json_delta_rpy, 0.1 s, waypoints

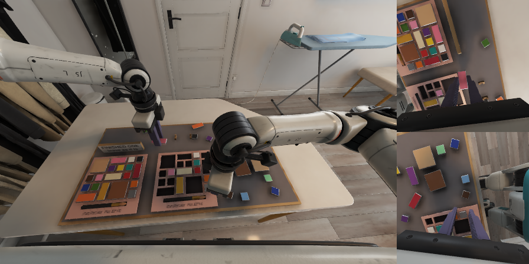R 292 -58 870, 1 1 -100, -95 30 0, 36. L 457 156 889, 0 1 -100, 100 -5 0, 24. Base. Head 0 50. Camera 147 0 1304, 64 0 -76, 0 -100 0

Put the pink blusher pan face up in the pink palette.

{"right": {"position": {"x": -12.9, "y": -33.9, "z": -6.0}, "rotation": {"roll": -0.5, "pitch": 0.5, "yaw": -5.0}}, "left": {"position": {"x": -20.0, "y": -51.9, "z": -10.0}, "rotation": {"roll": -0.5, "pitch": 0.0, "yaw": 4.0}, "grip": 0.14}, "base": {"forward": -0.2, "left": 0.0, "turn_left": 0.0}, "head": {"pan": -0.2, "tilt": -0.4}}
